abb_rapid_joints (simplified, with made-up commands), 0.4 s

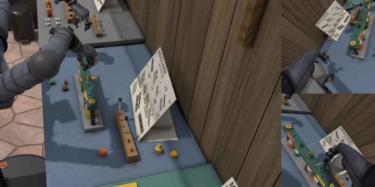R joints 133 28 -112 117 -91 59 -108, 469 -22 285, 0 0 -100, 94 35 0, 8, tips 16 33 124, 24 58 125, 6 55 125, -10 43 56, -22 41 51. L joints 133 79 -122 96 114 -66 -26, 507 405 252, 0 0 -100, -77 64 0, 43, tips 15 -18 124, 24 -76 125, 6 -76 125, -10 -40 66, -21 -39 59. Torso joints 667. Base. Camera 315 -1221 1129, 26 72 -64, 96 -29 5
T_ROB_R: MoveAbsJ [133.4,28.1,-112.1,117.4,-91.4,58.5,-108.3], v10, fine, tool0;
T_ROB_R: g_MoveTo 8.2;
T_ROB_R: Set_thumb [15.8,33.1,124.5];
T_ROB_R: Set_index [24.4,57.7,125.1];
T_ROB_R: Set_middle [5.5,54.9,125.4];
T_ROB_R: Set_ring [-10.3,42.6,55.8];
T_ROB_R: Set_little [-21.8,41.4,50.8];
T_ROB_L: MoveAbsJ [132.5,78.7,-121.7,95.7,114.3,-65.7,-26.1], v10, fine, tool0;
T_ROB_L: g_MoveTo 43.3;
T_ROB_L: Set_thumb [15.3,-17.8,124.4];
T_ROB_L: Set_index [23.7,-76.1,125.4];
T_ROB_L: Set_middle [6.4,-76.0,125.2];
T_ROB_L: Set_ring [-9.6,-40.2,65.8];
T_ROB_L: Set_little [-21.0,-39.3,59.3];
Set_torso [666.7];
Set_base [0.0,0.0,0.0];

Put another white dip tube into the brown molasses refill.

T_ROB_R: MoveAbsJ [127.8,25.9,-118.0,121.7,-104.8,54.1,-97.4], v200, fine, tool0;
T_ROB_R: g_MoveTo 0.0;
T_ROB_R: Set_thumb [15.6,43.9,121.5];
T_ROB_R: Set_index [23.2,52.9,123.4];
T_ROB_R: Set_middle [5.4,48.8,122.7];
T_ROB_R: Set_ring [-10.5,42.8,55.4];
T_ROB_R: Set_little [-21.3,41.5,50.9];
T_ROB_L: MoveAbsJ [132.5,78.7,-121.7,95.7,114.2,-65.7,-26.1], v10, fine, tool0;
T_ROB_L: Set_thumb [15.2,-17.9,124.4];
T_ROB_L: Set_index [23.7,-76.2,125.4];
T_ROB_L: Set_middle [6.5,-76.0,125.2];
T_ROB_L: Set_ring [-9.7,-40.3,65.3];
T_ROB_L: Set_little [-21.6,-39.1,59.2];
Set_base [0.1,0.0,0.0];
